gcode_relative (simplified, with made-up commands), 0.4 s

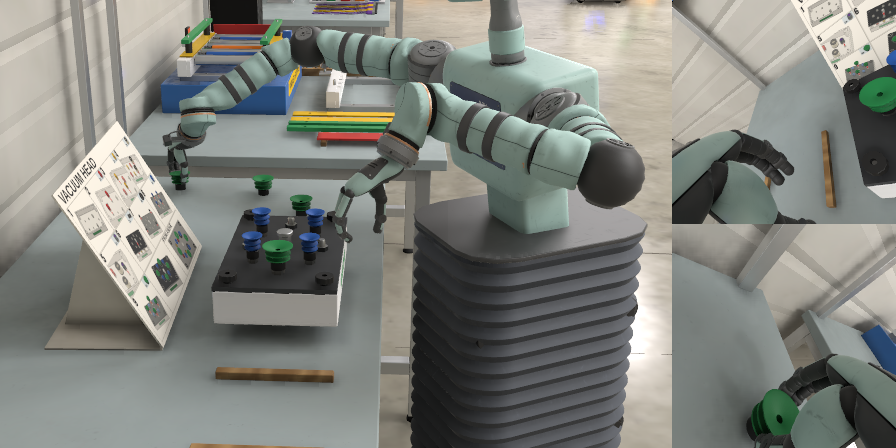R 549 -601 33, 0 0 -100, 17 -99 0, 27, tips 13 19 104, 19 59 105, 5 59 105. L 472 288 218, 0 0 -100, -99 -17 0, 43, tips 13 -11 104, 20 -67 105, 5 -67 105. Base. Camera 1005 1497 750, -35 -86 -37, -93 38 0

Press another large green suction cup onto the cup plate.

T1 G91 G1 X2.9 Y65.2 Z20.8 A0.0 B0.0 C1.4 S28.4
T1 M100 (thumb) -1.2 -7.6 1.2
T1 M100 (index) 0.3 5.1 1.1
T1 M100 (middle) 0.4 5.2 1.5
T2 G91 G1 X0.0 Y0.0 Z0.0 A0.0 B0.0 C0.0 S43.0
